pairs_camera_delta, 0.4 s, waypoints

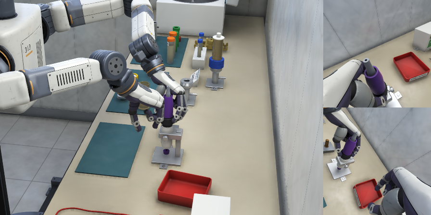R -38 47 1352, -1 88 48, 93 -17 33, 17, tips 15 24 124, 15 69 126, 7 43 74, -10 40 66, -21 39 60. L 17 29 1541, -13 99 9, -96 -15 23, 31, tips 16 -24 124, 24 -69 125, 5 -70 125, -10 -41 58, -21 -40 52. Camera 897, 2 -88 -47

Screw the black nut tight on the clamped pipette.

R: position x=+0 y=+1 z=+0 thumb thumb_x=+0 thumb_y=-1 thumb_z=+0 index index_x=+0 index_y=+0 index_z=+0 middle middle_x=+0 middle_y=+0 middle_z=+0 ring ring_x=+0 ring_y=+0 ring_z=+0 little little_x=+0 little_y=+0 little_z=+0 | L: position x=+3 y=+0 z=-1 rotation rx=-0.8 ry=+27.1 rz=+14.2 grip=-15 thumb thumb_x=+0 thumb_y=-27 thumb_z=-9 index index_x=-2 index_y=+13 index_z=-4 middle middle_x=+0 middle_y=+13 middle_z=-5 ring ring_x=+0 ring_y=-2 ring_z=-2 little little_x=+0 little_y=-1 little_z=-1
